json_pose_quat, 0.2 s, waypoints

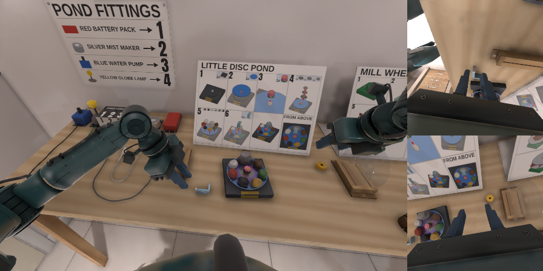R 477 -283 149, 50 3 -86, 6 -100 -1, 45. L 388 94 58, -3 -45 -89, 100 -9 1, 25. Base. Camera 113 10 467, 75 9 -66, 12 -99 0
{"right": {"position": [0.477, -0.283, 0.149], "rotation": [0.011, -0.965, -0.026, -0.262], "gripper": 0.045}, "left": {"position": [0.388, 0.094, 0.058], "rotation": [0.161, 0.719, 0.654, -0.169], "gripper": 0.025}, "base": [0.000, 0.000, 0.000]}

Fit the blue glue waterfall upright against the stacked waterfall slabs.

{"right": {"position": [0.477, -0.283, 0.148]}, "left": {"position": [0.385, 0.088, 0.056], "rotation": [0.166, 0.701, 0.669, -0.181]}, "base": [0.000, 0.001, 0.000]}
